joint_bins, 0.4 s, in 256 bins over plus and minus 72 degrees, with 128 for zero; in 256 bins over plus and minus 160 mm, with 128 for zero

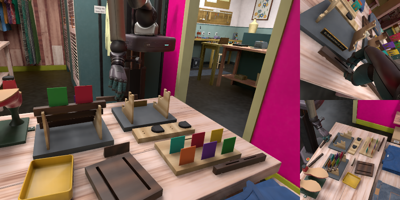R joints 59 56 0 131 -30 -47 -24, 301 -267 50, 0 -22 -98, 98 -19 4, 10, tips 15 35 124, 24 60 125, 7 59 125, -10 42 56, -22 42 51. Torso joints 810. Base. Camera 1051 -581 355, -78 51 -36, 52 85 6

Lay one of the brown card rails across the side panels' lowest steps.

111 116 134 129 144 139 129 0 128 128 128 128 128 128 128 128 128 128 128 128 128 128 128 128 128 128 128
